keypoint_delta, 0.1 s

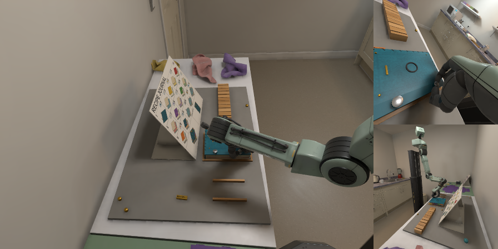R 154 772 662, 2 100 2, 81 -3 58, 6, tips 22 38 128, 25 72 131, 8 54 76, -13 51 67. Base. Camera 817, -6 67 74, 100 8 0

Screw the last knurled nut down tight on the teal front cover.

R500501499494500494508499504t500493501i499508499m500499505r500498505 B500500500
